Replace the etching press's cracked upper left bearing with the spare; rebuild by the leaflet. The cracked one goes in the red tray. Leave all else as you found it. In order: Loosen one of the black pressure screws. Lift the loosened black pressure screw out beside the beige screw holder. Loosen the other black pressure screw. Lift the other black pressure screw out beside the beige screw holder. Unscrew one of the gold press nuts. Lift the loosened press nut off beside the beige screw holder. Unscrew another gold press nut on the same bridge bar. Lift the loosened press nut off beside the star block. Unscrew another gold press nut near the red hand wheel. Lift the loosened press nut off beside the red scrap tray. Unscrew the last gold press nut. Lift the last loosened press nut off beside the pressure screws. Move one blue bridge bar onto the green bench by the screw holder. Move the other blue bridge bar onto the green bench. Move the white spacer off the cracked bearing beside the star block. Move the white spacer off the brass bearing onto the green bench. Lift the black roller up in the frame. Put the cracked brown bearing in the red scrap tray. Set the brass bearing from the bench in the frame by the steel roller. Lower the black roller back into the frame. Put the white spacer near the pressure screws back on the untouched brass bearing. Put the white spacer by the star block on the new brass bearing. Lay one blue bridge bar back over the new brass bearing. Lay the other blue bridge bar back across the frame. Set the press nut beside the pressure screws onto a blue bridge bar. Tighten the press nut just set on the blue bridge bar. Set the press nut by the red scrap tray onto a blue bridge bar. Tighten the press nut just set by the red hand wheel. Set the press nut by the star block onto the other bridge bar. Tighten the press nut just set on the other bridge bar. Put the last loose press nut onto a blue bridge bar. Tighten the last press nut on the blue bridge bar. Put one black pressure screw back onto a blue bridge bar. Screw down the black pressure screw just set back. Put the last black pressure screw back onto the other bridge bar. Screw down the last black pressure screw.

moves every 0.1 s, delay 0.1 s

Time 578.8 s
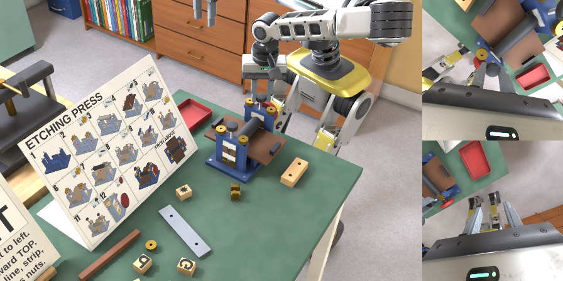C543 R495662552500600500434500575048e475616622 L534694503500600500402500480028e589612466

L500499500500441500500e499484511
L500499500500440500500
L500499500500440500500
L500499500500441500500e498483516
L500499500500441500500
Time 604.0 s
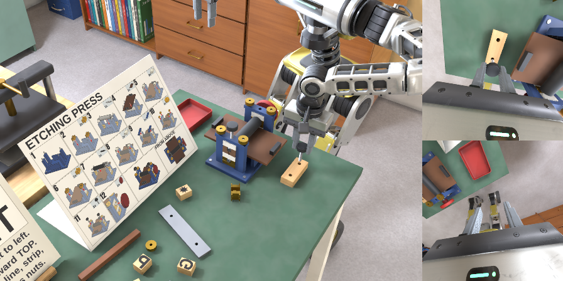C543 R495663552500600500434500575048e475616622 L560712472500600499417500556028e626636453

hold
hold
L499503501
L499505502
L500505502
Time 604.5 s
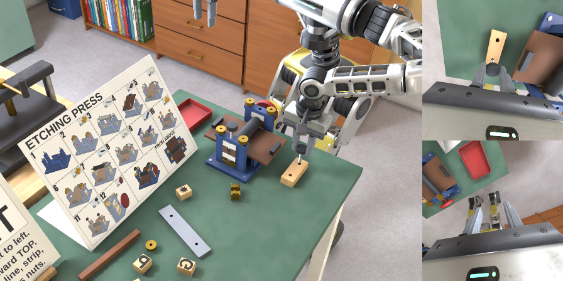C543 R495662552500600500434500575048e475616622 L559714472500600500417500556028e625636453

L500505501
L500504500
L500503500
L500502500
hold
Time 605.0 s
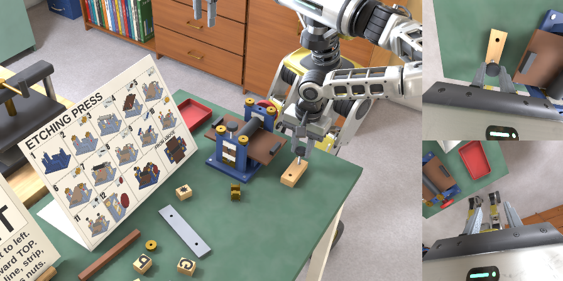C543 R495662552500600500434500575048e475616622 L559715473500600500417500556028e625637453

hold
hold
L500505500
L500510500
L500509500
L500505500500501500500
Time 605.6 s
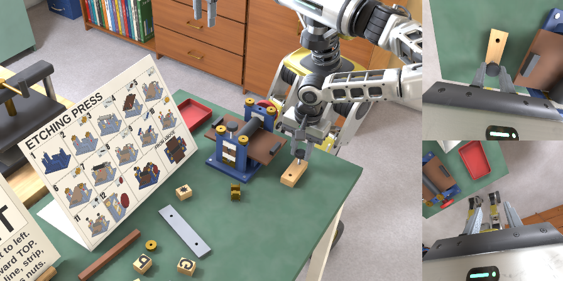C543 R495662552500600500434500575048e475616622 L559718472500600500417500556028e624638452

hold
hold
hold
L500501500500500500514
hold
L500501500
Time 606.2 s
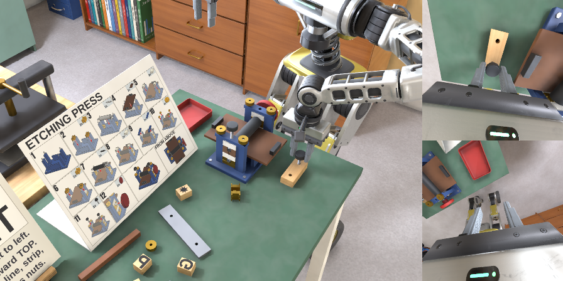C543 R495663552500600500434500575048e475616622 L559719472500600500418500557042e624638452

hold
L500497500
L500492500
L500487500
L501483500
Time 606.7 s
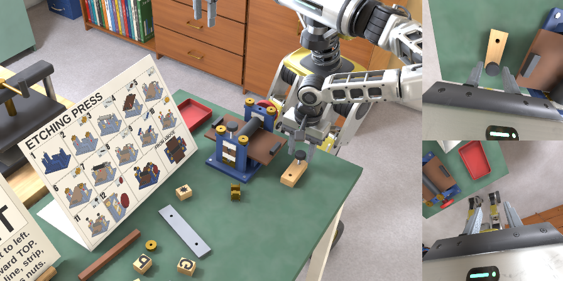C543 R495662552500600500434500575048e475616622 L559717473500600500418500557042e625638452

L494478500500506500500
L482472500500516500500
L469468500500522499500e471481501
L458467500500523499500e461479502
L451468500500521500500e455481505
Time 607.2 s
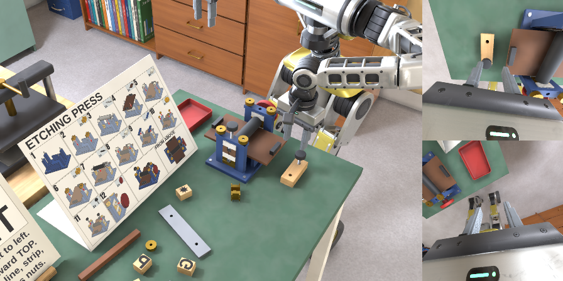C543 R495662552500600500434500575048e475616622 L550702472500600500434501575042e615630453

L448470501500519500500
L447473501500520500500
L447477501500521500500
L453484500500523501500
L462494500500525501500
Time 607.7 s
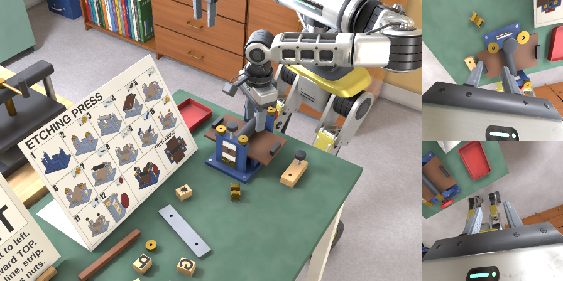C543 R495662552500600500434500575048e475616622 L522688473501600500468500595042e590625459

L476506500500520501500
L490516499
L498518499
L500514500500500500500
L500508500
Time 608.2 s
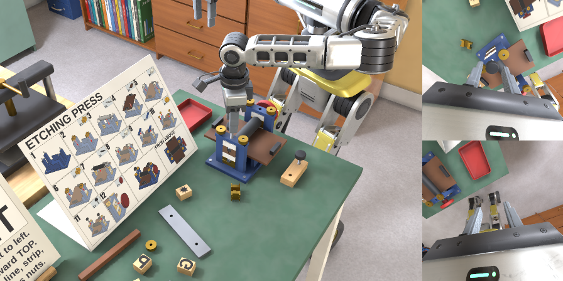C543 R495662552500600500434500575048e475616622 L513693473500600500490500599042e583630460

hold
hold
hold
L500500500500500500460
L500500500500500500460
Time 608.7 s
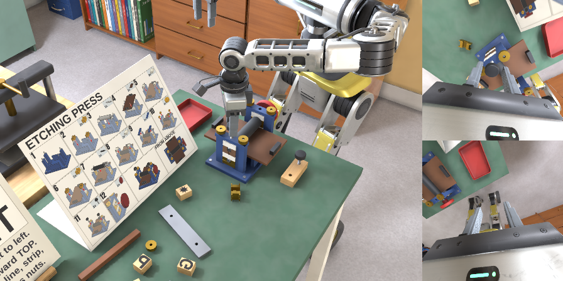C543 R495662552500600500434500575048e475616622 L513694473500600500490500599041e583630460

L500500501500500500471
hold
L500500501500487500500e501496501
L501500500500463501500
L501500500500446501500e501492502
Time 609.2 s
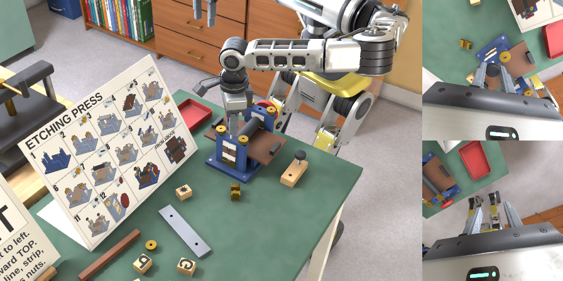C543 R495662552500600500434500575048e475616622 L513694473500600500475500597028e583629460

L501500500500440500500
L501500501500440500500
L501500501500440500500e499490504
L501500501501440500500
L501500501501441500500
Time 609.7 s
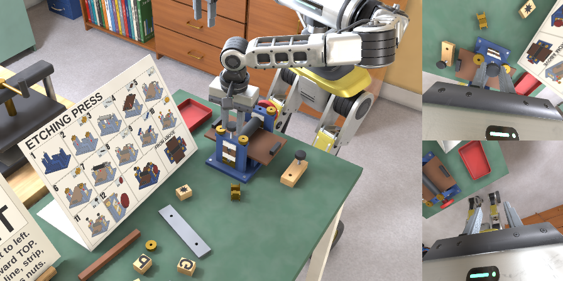C543 R495662552500600500434500575048e475616622 L513694473500600499400500510028e583624462

L500500501501441500500e498489506
L500500501500440500500
L500500501500440500500
L500500501500441500500
L500500501500441500500e497488508
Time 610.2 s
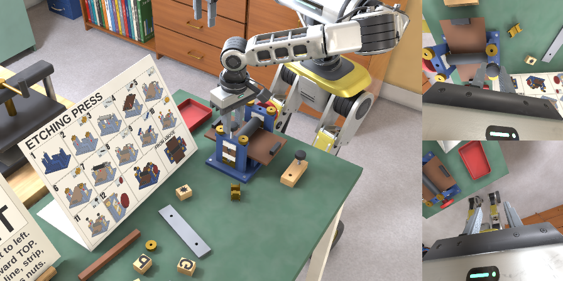C543 R495662552500600500434500575048e475616622 L513694473500600500438500421028e582619465

L500500501500441500500e498493505
L499500501500440500500
L499500500500440500500e500500500
L499500500500441500500
L500500500500441500500e501503498
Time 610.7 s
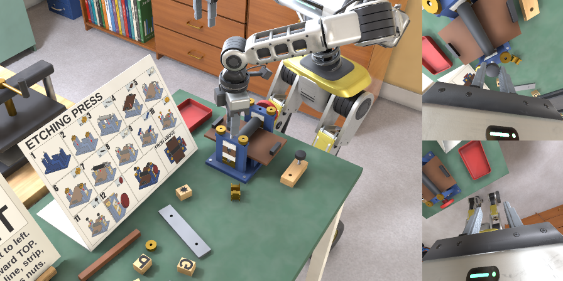C543 R495662552500600500434500575048e475616622 L513694473500600500544500410028e581616467

L500500500500440500500
L500500500500440500500e501502498
L500500500500441500500
L500500499500441500500e501501499
L500500499500440500500
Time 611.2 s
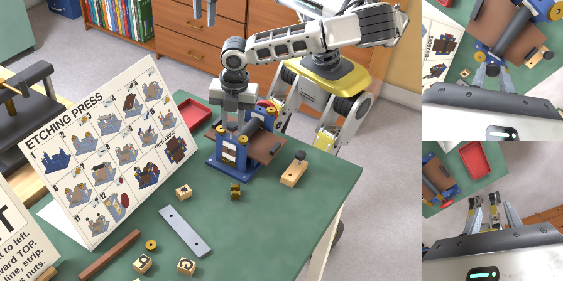C543 R495662552500600500434500575048e475616622 L513694473500600500599500510028e582617466

L500500499500440500500e501500500
L500500499500440500500
L501500499500440500500
L501500500500454500500
L501500500500478500500
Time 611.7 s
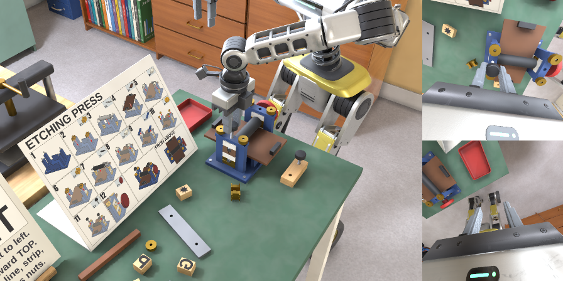C543 R495662552500600500434500575048e475616622 L513694473499600500546500589028e581614468

hold
hold
L501500500500525499510
L501500500500550499509
L501500500500559500500
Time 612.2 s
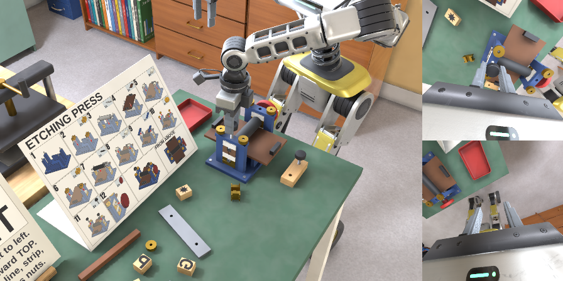C543 R495662552500600500434500575048e475616622 L513694473500600500558500582038e582616467

L500500500500560501500
L500500500500560501500
L500500500499560500500
L500500500499559500500
L500500500500559500500
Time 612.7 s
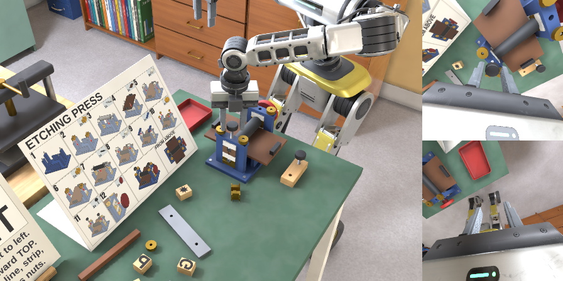C543 R495662552500600500434500575048e475616622 L513694473500600500599500483037e583623463

L500501500500559500500e501508496
L500501500500560500500
L500500500500560500500
L500500500500559500500
L500500500500559500500e500506498
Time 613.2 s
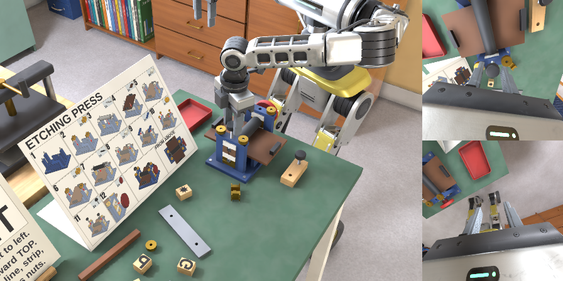C543 R495662552500600500434500575048e475616622 L513694473500600500517500402037e584628461

L500500500500560500500
L500500500500560500500
L500500500500559500500
L500500500500559500500
L500500500500560500500e500503499
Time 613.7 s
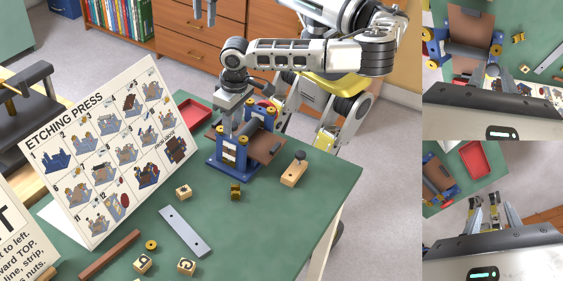C543 R495662552500600500434500575048e475616622 L513694473500600500426500433037e584632459

L500500500500560500500
L499500500500559500500
L500501500500559500500
L500500500500560500500
L500500500500560500500e500503499
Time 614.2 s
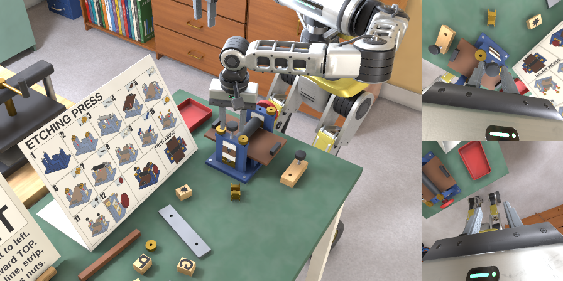C543 R495662552500600500434500575048e475616622 L513694473500600500407500537037e584635459

L500500500500551500463
L500500500500510500500
L500500500500467500500
L500500500500446500500
L500500500500441500500
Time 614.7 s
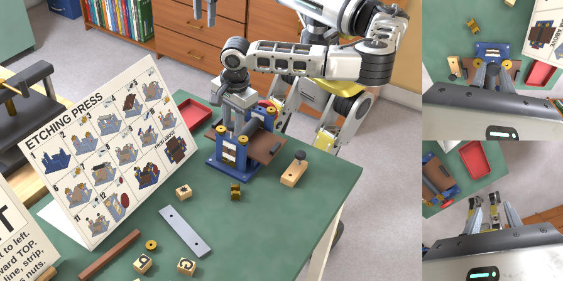C543 R495663552500600500434500575048e475616622 L513694473500600500416500554028e584635458

L500500500500441500500e500493502
L500500500500442500500
L500500500500442500500
L500500500501441500500e500493502
L500500500501441500500
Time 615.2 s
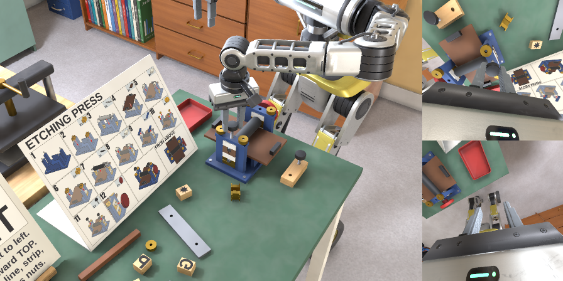C543 R495662552500600500434500575048e475616622 L513694473500600500414500450028e584631460

L501500500500442500500
L501500500500442500500
L500500500500441500500e499492503
L500500500500441500500
L500500500501441500500
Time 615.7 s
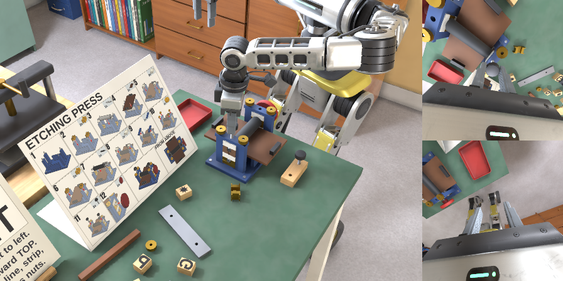C543 R495662552500600500434500575048e475616622 L513694473500600500506500400028e584627461

L501500500501442500500e499491504
L501500500501442500500
L500500500501441500500
L500500500501441500500
L500500501500442500500
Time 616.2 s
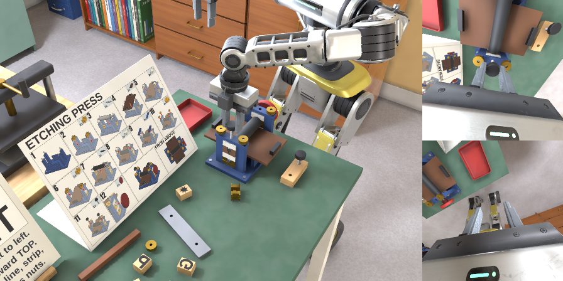C543 R495662552500600500434500575048e475616622 L513693473500600500592500460028e583623463

L500500500500442500500e499488506
L500500500500441500500
L500500500500441500500
L500500500500442500500
L500500500500446500500
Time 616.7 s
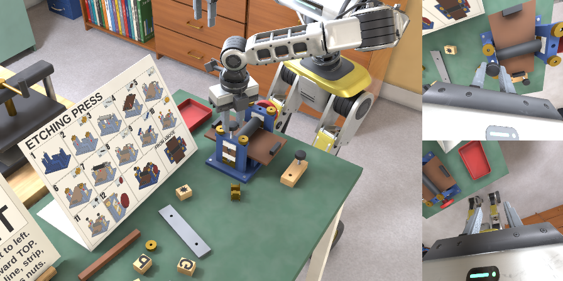C543 R495662552500600500434500575048e475616622 L513693473500600500570500571028e582617466

L500500500500466500500
L500500500500488500500
hold
hold
L500500500500525500510
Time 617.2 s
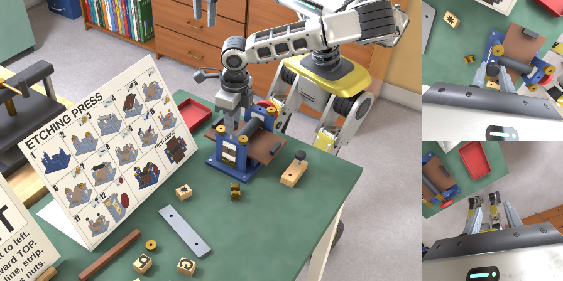C543 R495662552500600500434500575048e475616622 L513693473500600500546500589028e582616467

L500500500500550500509
L500500500500559500500
L500500500500559500500e501508495
L500500500500559500500
L500500500500559501500
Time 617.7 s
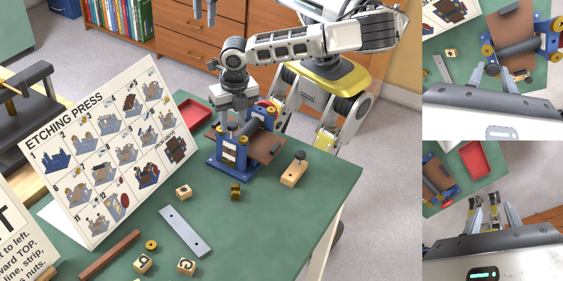C543 R495662552500600500434500575048e475616622 L513693473500600500598500518037e583621464

L500501500500560501500
L500501500500560500500
L500500500500559500500
L500500500500559500500e501507497
L500500500500560500500
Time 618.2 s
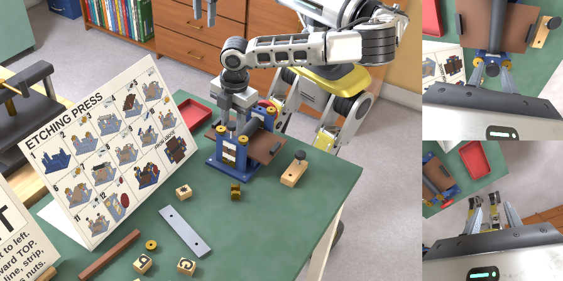C543 R495662552500600500434500575048e475616622 L513693473500600500559500419037e583626461

L500500500500560500500
L500500500500559500500
L500500500500559500500e501505498
L500500500500560500500
L500500500500560500500
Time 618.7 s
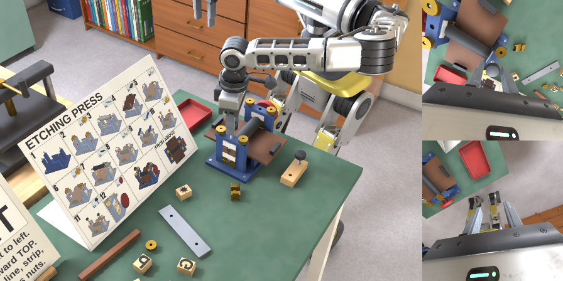C543 R495662552500600500434500575048e475616622 L513693473500600500453500412037e584630460

L500500500500559500500
L500500500500559500500e501503499
L500500500500560500500
L500500500500560500500
L500500500500559500500
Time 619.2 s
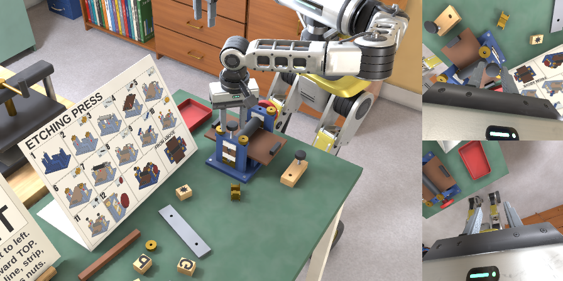C543 R495663552500600500434500575048e475616622 L513693473500600500400500504037e584633459

L500500500500559500500
L500500500500560500500
L500500500500552500463e499501500
L500501500500510500500
L500500500500465500500
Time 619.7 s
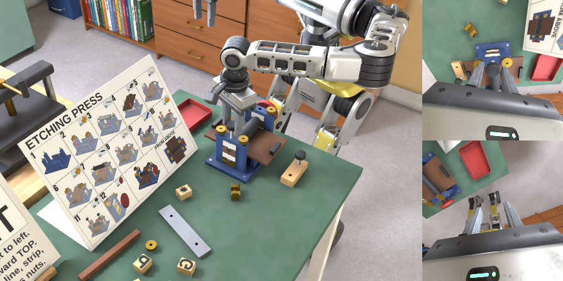C543 R495662552500600500434500575048e475616622 L513694473500600500443500582037e584635458

L500500500500445500500
L500500500500441500500
L500500500500441500500
L500499500500440500500e500492502
L500499500500440500500
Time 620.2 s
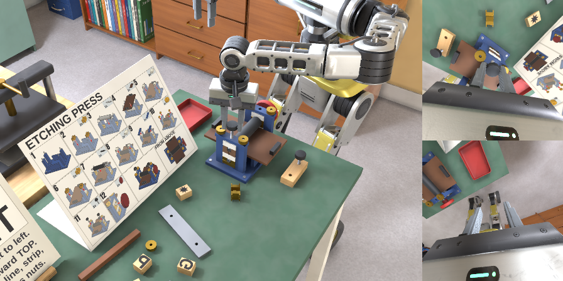C543 R495662552500600500434500575048e475616622 L513694473500600500400500500028e584633459

L500499500500441500500
L500499500500441500500
L500499500500440500500e500491503
L500499500500440500500
L500499500500441500500
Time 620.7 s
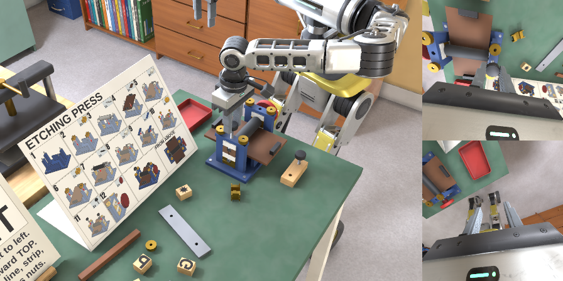C543 R495663552500600500434500575048e475616622 L513694473500600500457500410028e583629460

L501499500500441500500
L501499500500441500500
L500499500500440500500e500489504
L500499500500440500500
L500499500500441500500
